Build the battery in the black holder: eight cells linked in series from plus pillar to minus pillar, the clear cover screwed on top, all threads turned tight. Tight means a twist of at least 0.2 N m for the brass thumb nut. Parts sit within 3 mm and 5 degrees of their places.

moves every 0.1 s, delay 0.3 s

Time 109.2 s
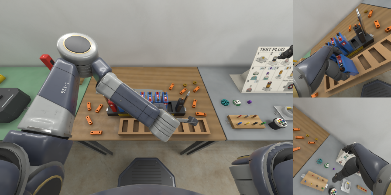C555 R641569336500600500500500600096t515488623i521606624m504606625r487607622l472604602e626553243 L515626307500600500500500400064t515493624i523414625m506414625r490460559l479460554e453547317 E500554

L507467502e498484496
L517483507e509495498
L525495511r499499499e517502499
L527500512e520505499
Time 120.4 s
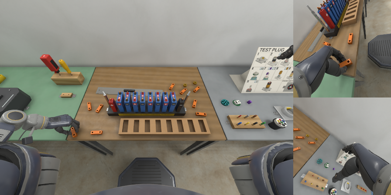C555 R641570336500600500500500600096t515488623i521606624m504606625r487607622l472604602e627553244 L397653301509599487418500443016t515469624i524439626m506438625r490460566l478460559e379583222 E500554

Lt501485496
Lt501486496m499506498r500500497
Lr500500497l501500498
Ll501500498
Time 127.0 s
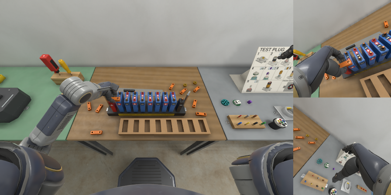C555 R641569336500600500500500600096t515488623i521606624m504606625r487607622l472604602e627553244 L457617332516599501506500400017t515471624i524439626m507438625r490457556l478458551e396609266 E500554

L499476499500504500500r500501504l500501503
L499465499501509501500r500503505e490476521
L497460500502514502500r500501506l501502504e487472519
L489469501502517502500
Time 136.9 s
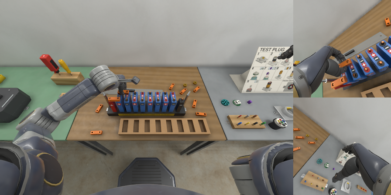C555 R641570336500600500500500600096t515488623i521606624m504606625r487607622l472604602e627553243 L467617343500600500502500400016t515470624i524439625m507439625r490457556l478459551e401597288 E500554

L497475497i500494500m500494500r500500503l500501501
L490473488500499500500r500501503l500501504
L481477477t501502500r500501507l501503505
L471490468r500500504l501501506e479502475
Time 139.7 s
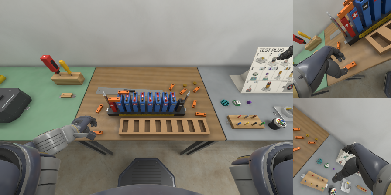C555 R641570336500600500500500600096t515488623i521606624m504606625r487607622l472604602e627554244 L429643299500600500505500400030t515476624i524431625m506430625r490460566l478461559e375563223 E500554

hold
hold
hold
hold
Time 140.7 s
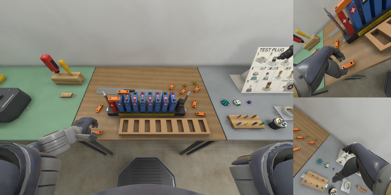C555 R641570336500600500500500600096t515488623i521606624m504606625r487607622l472604602e627554244 L429645299500600500505500400030t515476624i524431625m506430625r490460566l478461559e374564225 E500554

L499515499t500496500i500504500m500504500
L500509499t500489500i500511500m500512500
L499504499t500489500i500511500
Lt500496499i499502499m500502499r500500499
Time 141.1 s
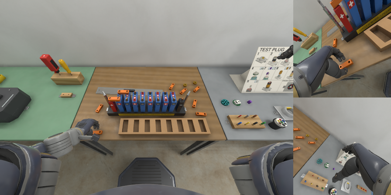C555 R641569336500600500500500600096t515488623i521606624m504606625r487607622l472604602e627553244 L429651299501600500506500400030t515476624i524431625m506430625r490460566l478461559e374567227 E500554

Lt501492497i499502498m500501498r500500498l501500498
Lt501486495i498504498m500504497r500500497
L500500499t501488497r500500497l501499497
Li499506499m499506498r500500497
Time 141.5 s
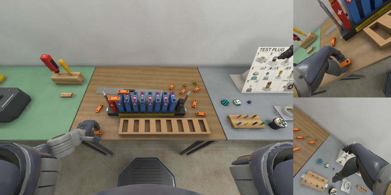C555 R641569336500600500500500600096t515488623i521606624m504606625r487607622l472604602e627553244 L429653299501600500506500400015t515469625i524439626m506439626r490460566l478461559e374569227 E500554

Li499507498m499507498r500500497l501500498
Lt501489497i499508498r500500497l500500498
Lt501488496r500500497l500500498
L499497499
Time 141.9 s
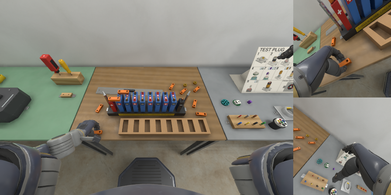C555 R641569336500600500500500600096t515488623i521606624m504606625r487607622l472604602e627553244 L429654299501600500506500400014t515466624i523438625m507438625r490460563l479460557e374569226 E500554

L499486499i500506498r500499497l500499498
L500473500
L501461500
L503454502i499506498r500499499l500499498e498452512
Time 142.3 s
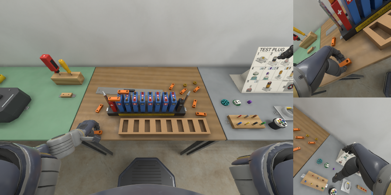C555 R641569336500600500500500600096t515488623i521606624m504606625r487607622l472604602e627553244 L429653299501600500506500400014t515467624i523439625m506439625r490460559l479460554e374569226 E500554

L512455508500501500500e498456526
L522460514e499469542
L530466519500501500500r499499499
L534472522
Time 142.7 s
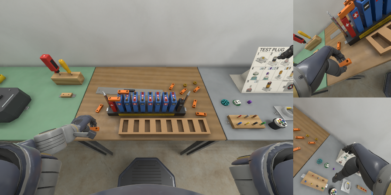C555 R641569336500600500500500600096t515488623i521606624m504606625r487607622l472604602e627553244 L429638300501600500506500400014t515467624i524439625m506439625r490459557l478459552e373554229 E500554

L537477524500501500500
L539479525e518497572
L540480525e522504567
L540480525500501500500e525512559
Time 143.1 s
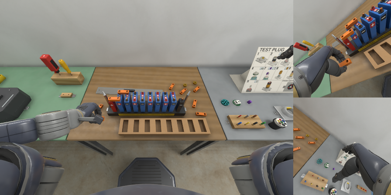C555 R641570336500600500500500600096t515488623i521606624m504606625r487607622l472604602e627553244 L441622308500600500504500400014t515467624i524439625m506439625r490458556l478458551e373545252 E500554

L539481525
L539482525
L539486525501501500500
L537492523e536497535
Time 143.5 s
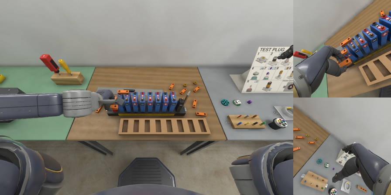C555 R641569336500600500500500600096t515488623i521606624m504606625r487607622l472604602e627553243 L457615317500600500503500400014t515467624i524439625m506439625r490458556l478458551e383547280 E500554

L523506514e524502522
L508518504e509509510
L499515499
hold
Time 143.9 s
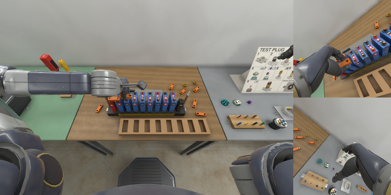C555 R641570336500600500500500600096t515488623i521606624m504606625r487607622l472604602e627553243 L476608330500600500502500400014t515467624i524439625m506439625r490458556l478458551e398546299 E500554

hold
L500499499500501500500
hold
Lt500488496r500499500
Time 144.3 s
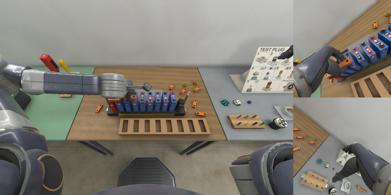C555 R641569336500600500500500600096t515488623i521606624m504606625r487607622l472604602e627553243 L478613331500600500502500400013t515467624i524439625m506439625r490458556l478458551e401549301 E500554

hold
L498500499501500499500
L498500499502500498500
L498500499502500498500
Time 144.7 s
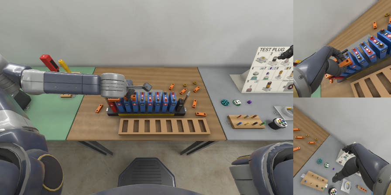C555 R641570336500600500500500600096t515488623i521606624m504606625r487607622l472604602e627553243 L478613331500600500501500400014t515467624i524439625m506439625r490458556l478458551e400549301 E500554

L498501499502500499500
L499503499
L499506499
L499509499
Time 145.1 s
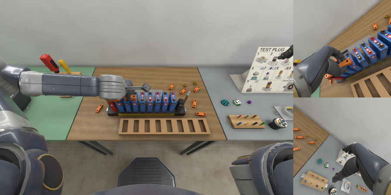C555 R641570336500600500500500600096t515488623i521606624m504606625r487607622l472604602e627553243 L478613331502600502501502400014t515467624i524439625m506439625r490457556l478458551e399549301 E500554

L499510499
L499506499
hold
hold
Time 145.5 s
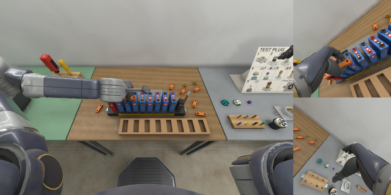C555 R641570336500600500500500600096t515488623i521606624m504606625r487607622l472604602e627553243 L478616331502600503501503400014t515467624i524439625m506439625r490457556l478458551e399551301 E500554

L499499499t500494498i499503499m500503499
Lt500501500i500501500m500501500
Lt500501500i500498500m500498500
Lt500502500i500497500m500497500
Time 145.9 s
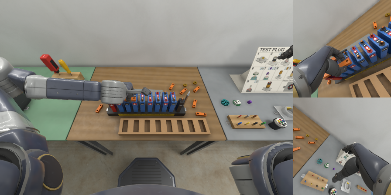C555 R641570336500600500500500600096t515488623i521606624m504606625r487607622l472604602e627553243 L478617331502600503501503400014t515467624i524439625m506439625r490457556l478458551e399552301 E500554

L499499499t500503500i500496500m500496500
L499497499t500499500i500499500m500500499
L499488499500502500500t500504500i500496500m500495500r500501502l500501502
L499476499500504500500t500504500i500496500r500503504l500501503e493484493
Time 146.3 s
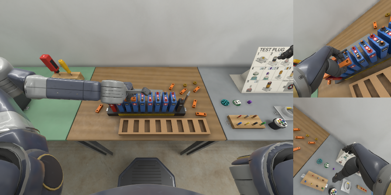C555 R641570336500600500500500600096t515488623i521606624m504606625r487607622l472604602e627553243 L478617331502600503501503400018t514469624i524437625m506437625r490457556l478458551e399552301 E500554

L499467499500510500500r500502506l501502506e488477486
L499462499500516500500t501503500r500501504l500501504
L496463499501518500500i500499500l500500503e480491477
L493467500501518500500r500500502l500500502e479508479
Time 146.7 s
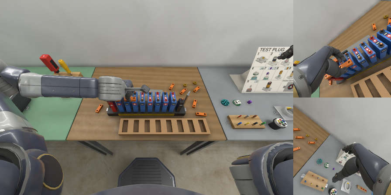C555 R641570336500600500500500600096t515488623i521606624m504606625r487607622l472604602e627553243 L478612332502600503498503400025t514473624i524433625m506432625r490459558l478459552e398549299 E500554

L486476501500519501500e478515477
L480485502500519501500r500500502
L475492502500519501500r500500502l501500501
L471497502500519500500r500500502
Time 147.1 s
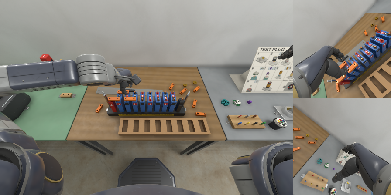C555 R641569336500600500500500600096t515488623i521606624m504606625r487607622l472604602e627553244 L477596332502600503473504404030t515475624i524431625m506431625r490460562l478460557e390545291 E500554

L467503502500518500500
L465507503500518501500r500500501l500501501
L463510503500519501500e490523474
L462512504500520501500
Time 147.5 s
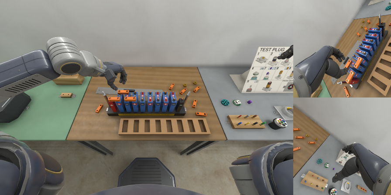C555 R641570336500600500500500600096t515488623i521606624m504606625r487607622l472604602e627553243 L467592333502600502447503415030t515475624i524431625m506431625r490460565l479460559e380553277 E500554

L461513504501519501500
L462514503501519501500
L464515503500519501500
L466517503500519501500e502512499
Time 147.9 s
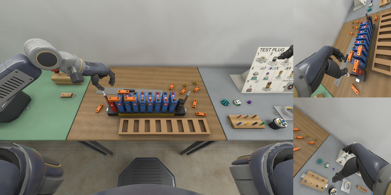C555 R641570336500600500500500600096t515488623i521606624m504606625r487607622l472604602e627553244 L453596334502600501429502430030t515475624i524431625m506431625r490460566l478461559e375564266 E500554

L469519503500519501500
L473521502500519501500
L478525501500519501500
L481527501501519501500
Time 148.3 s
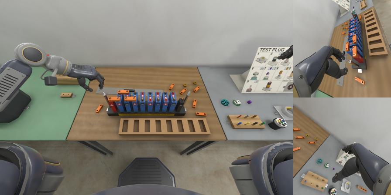C555 R641570336500600500500500600096t515488623i521606624m504606625r487607622l472604602e627553244 L436603337502600501410502456030t515475624i524431625m506431625r490460566l478461560e375573262 E500554

L486530501500519501500e506508512
L490534501500518501500e507507514
L495537500500518501500e508509514
L498539499500519501500
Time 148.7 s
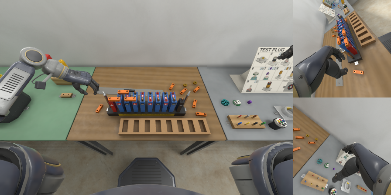C555 R641570336500600500500500600096t515488623i521606624m504606625r487607622l472604602e627553243 L426614338502600501401502483030t515475624i524431625m506431625r490460566l478461560e378578264 E500554

L499539499500519501500
L500538499500517501500
L500533499501513500500
L500525499501509500500e507505509
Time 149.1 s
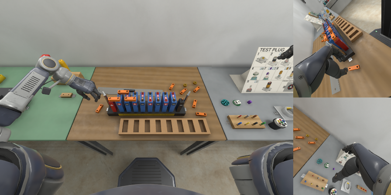C555 R641570336500600500500500600096t515488623i521606624m504606625r487607622l472604602e627553243 L423630338501600500401501511030t515475624i524431625m506431625r490460566l478461560e381582270 E500554

L499513499
hold
L500500499500500500500
L500499499
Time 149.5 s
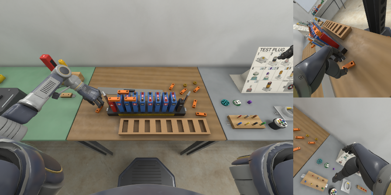C555 R641570336500600500500500600096t515488623i521606624m504606625r487607622l472604602e627553243 L423645338501600500405501531030t515475624i524431625m506431625r490460566l478461560e385587275 E500554

L500500499
L500508500500499500500
L500516500500498500500
L500517500
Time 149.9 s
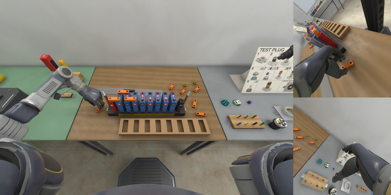C555 R641570336500600500500500600096t515488623i521606624m504606625r487607622l472604602e627554243 L423646338500600500405500532030t515475624i524431625m506431625r490460566l478461560e386587276 E500554

L500514499500499501500t500497500i500503500m500504500
L500508499t500489500i500511500m500512500
L500503499i500511500
L500501499t500492500i500505500m500505500
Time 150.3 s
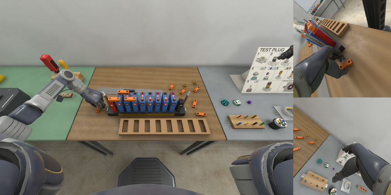C555 R641570336500600500500500600096t515488623i521606624m504606625r487607622l472604602e627554243 L423650338500600500405500530030t515475624i524431625m506431625r490460566l478461560e387590276 E500554

Lt500500499m500501499
Lt501494498i499502499m500503498r500500499l501500499
Lt501489496i499506498m500507497r500500497l501500497
Lt501486496i499506498
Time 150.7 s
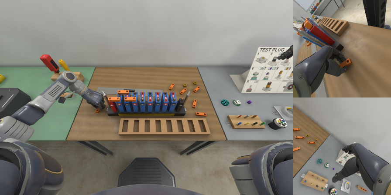C555 R641570336500600500500500600096t515488623i521606624m504606625r487607622l472604602e627554243 L423653338499600500405499530015t515469625i524439626m506439626r490460566l478461560e387591276 E500554

Li499507498m499507497r500500497
Lr500500497l501499497
hold
Lr500500497
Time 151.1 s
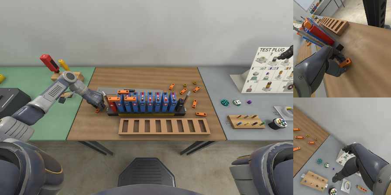C555 R641570336500600500500500600096t515488623i521606624m504606625r487607622l472604602e627554243 L423653338499600500405499530014t515468624i524439625m507440625r490460563l479461557e387591276 E500554

Lr500499497l500500498
hold
L500500499
Lr500499498l500499498
hold
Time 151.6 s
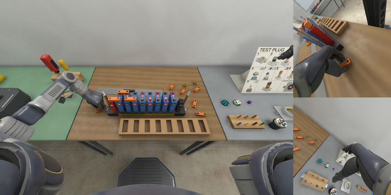C555 R641570336500600500500500600096t515488623i521606624m504606625r487607622l472604602e627554243 L423653338499600500405499530014t515468624i524440625m506440625r490460560l479460554e387591276 E500554

hold
L500488499500497500500r499499499l500499499
L499474499500493500500e491490494
L499462499500489499500e488486489
L499456499500485499500e487486486
L499453499500483500500e488486485
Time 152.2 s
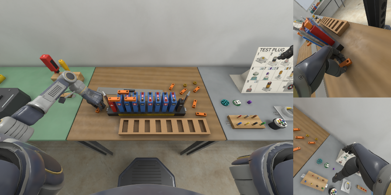C555 R641570336500600500500500600096t515488623i521606624m504606625r487607622l472604602e627554243 L424652338499600500404499528014t515468624i524440625m506440625r490458557l478459551e387590275 E500554

L500453499500482500500e489486486
L503455499500482500500e490485488
L505458499500482500500e491484489
L509461500500482500500e493485492
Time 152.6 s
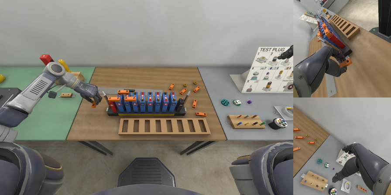C555 R641569336500600500500500600096t515488623i521606624m504606625r487607622l472604602e627553243 L423636338500600500401500511014t515468624i524440625m506440625r490458556l478458551e381584270 E500554

L514464501500482499500e495487495
L520468501500483499500e496486498
L524472501500483500500
L528476501500482500500
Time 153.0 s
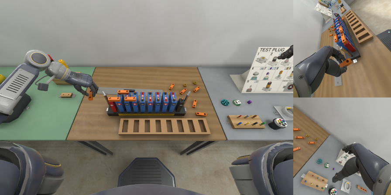C555 R641569336500600500500500600096t515488623i521606624m504606625r487607622l472604602e627553243 L426615338499600500402499480014t515468624i524440625m506440625r490458556l478458551e377577265 E500554

L533479501500482500500
L538482501500482499500e501480512
L541484502500482499500e504476518
L543486502500482500500e508473524
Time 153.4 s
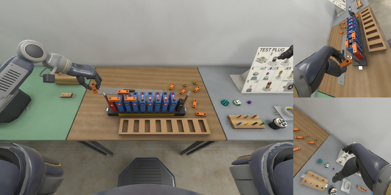C555 R641570336500600500500500600096t515488623i521606624m504606625r487607622l472604602e627553243 L434604339499600500409499459014t515468624i524440625m506440625r490458556l478458551e376571265 E500554

L544487502500482500500e511473528
L544488502500482499500e515471530
L543489502500482499500
L541491502501482500500
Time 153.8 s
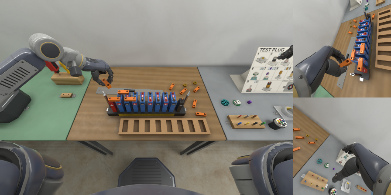C555 R641570336500600500500500600096t515488623i521606624m504606625r487607622l472604602e627554243 L454596340499600500426499433014t515468624i524440625m506440625r490458556l478458551e378561273 E500554

L539494502501482500500
L535499501500482499500t500487496m500506498r500499499
L529505501500481499500e532483528
L522515501500481499500e530489524
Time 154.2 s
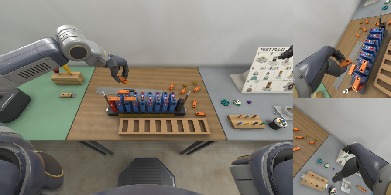C555 R641569336500600500500500600096t515488623i521606624m504606625r487607622l472604602e627553243 L473591342499600500446499416014t515468624i524440625m506440625r490458556l478458551e387548287 E500554

L516523500500482499500
L508533499500482500500
L502539499500483500500
L499535499500487499500e515515512
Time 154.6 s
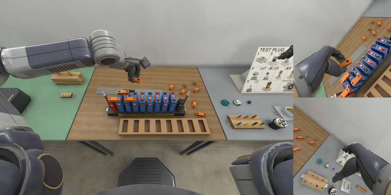C555 R641570336500600500500500600096t515488623i521606624m504606625r487607622l472604602e627553243 L486594343500600500471500404014t514468624i524440625m506440626r490457556l478458551e400541300 E500554

L498526499500491500500e510510508
L499514498e507506505
hold
hold
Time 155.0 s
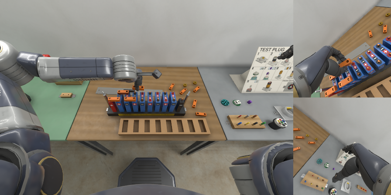C555 R641570336500600500500500600096t515488623i521606624m504606625r487607622l472604602e627553243 L488609343500600499494499400014t514468624i524440625m506440626r490457556l478458551e409546306 E500554

hold
hold
hold
L498499500
hold
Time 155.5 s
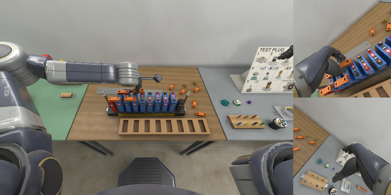C555 R641570336500600500500500600096t515488623i521606624m504606625r487607622l472604602e627554243 L488613343500600500498500400014t514468624i524440625m506440626r490457556l478458551e410547308 E500554

Lt502487496
hold
hold
L500499499500499499500
L500500499500498499500
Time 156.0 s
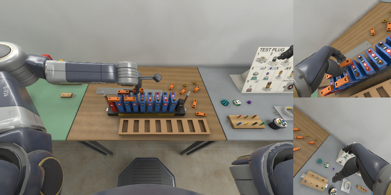C555 R641570336500600500500500600096t515488623i521606624m504606625r487607622l472604602e627554243 L488613343500600500498500400014t515468624i524440625m506440626r490457556l478458551e410547308 E500554

L499503499
L499506499
L499509499
L499509499
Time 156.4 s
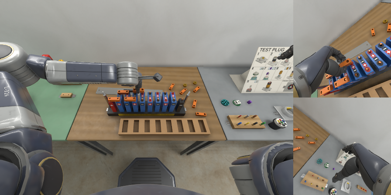C555 R641570336500600500500500600096t515488623i521606624m504606625r487607622l472604602e627554243 L488613343501600499499499400014t515468624i524440625m506440626r490457556l478458551e410548308 E500554

L499506499
hold
hold
hold
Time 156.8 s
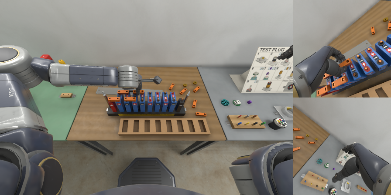C555 R641570336500600500500500600096t515488623i521606624m504606625r487607622l472604602e627554243 L488616343500600499499499400014t515468624i524440625m506440626r490457556l478458551e410550308 E500554

hold
Ri501500500r500492501l500499501
Ri502500500m501500500r500462496l502480507
Ri502500500m502500500r502437471l505448498
Rm502500500r502446450l507437471
Rr502473451l505458452
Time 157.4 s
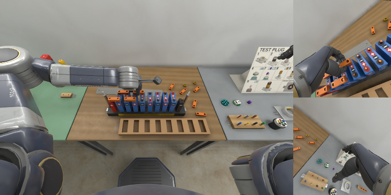C555 R641570336500600500500500600096t515488623i521606624m504606625r488605622l472604602e627554243 L488617343500600499499499400014t515468624i524440625m506440626r490457556l478458551e410550308 E500554

Rr501495473l502487461
Rl500501482
Rr500501497
R494503503500499500500t500508501i501489501m500492500l501500498 L499499499t501493499i499503499m500503499
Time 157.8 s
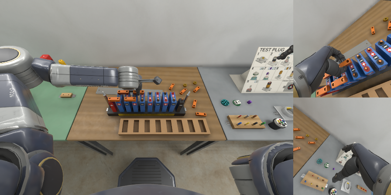C555 R641570336500600500500500600096t515488623i523606624m506606625r490540576l479538578e627554243 L488617343500600499499499400014t515468624i524440625m506440626r490457556l478458551e410550308 E500554

R486512509500496500500t500512501i501485501m500488500 Lt500499500i500501500m500501500
R478521517500493500500t500512501i500487500m500488500 Lt500501500i500498500m500499500
R472527522500491500500t500512500i500489500m500488500 L499499499t500502500i500497500m500497500
R468530525501490500500t500513500i500488500m500488500 Lt500503500i500496500m500496500
